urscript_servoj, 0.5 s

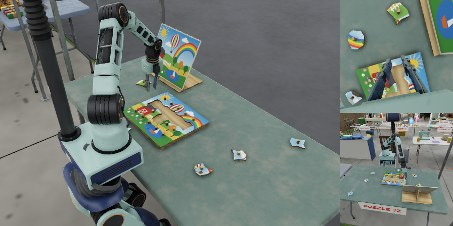R joints -53 47 -20 91 35 41 105, 462 401 91, 2 20 -98, 100 -2 2, 34. Torso joints 329. Base. Camera -312 -888 1019, 46 66 -59, 81 -59 -3
servoj([-0.9183, 0.8194, -0.3427, 1.5832, 0.6178, 0.7117, 1.8256])
rq_move(192)
set_torso([0.329])
set_base([0.000, 0.000, 0.0000])

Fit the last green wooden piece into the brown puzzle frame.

servoj([-0.9417, 1.0519, -0.3392, 1.1281, 0.6767, 0.8179, 2.0916])
